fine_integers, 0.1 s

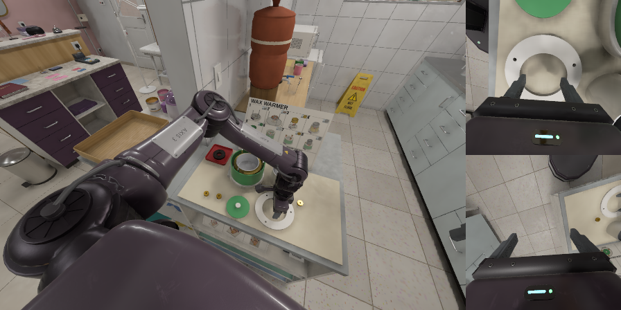R 458 -354 336, 0 0 -100, 0 100 0, 110. L 457 49 39, 0 0 -100, 92 40 0, 71. Base. Head 34 48. Camera 122 42 690, 56 37 -74, 55 -83 0
45828,-35380,33576,-6,31416,-24,11000,45734,4870,3930,17175,26300,26,7126,0,0,0,5856,8370

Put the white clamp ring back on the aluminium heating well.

45857,-35379,33568,-5,31419,-35,11000,45794,4857,2858,17179,26303,21,7126,-11,-4,1,5851,8369
